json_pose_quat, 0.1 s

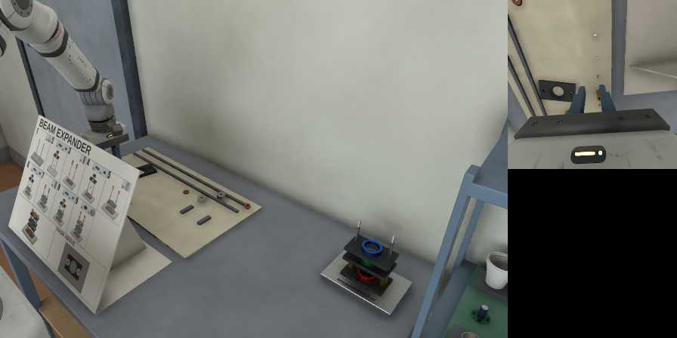R 539 367 81, -1 -1 -100, -100 1 0, 25. Base. Camera 93 -557 629, 65 57 -51, 66 -75 0
{"arm": {"position": [0.539, 0.367, 0.081], "rotation": [0.007, 0.702, -0.712, 0.003], "gripper": 0.025}, "base": [0.000, 0.000, 0.000]}

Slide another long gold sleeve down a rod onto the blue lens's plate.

{"arm": {"position": [0.531, 0.399, 0.070], "rotation": [0.004, 0.702, -0.712, 0.001]}}
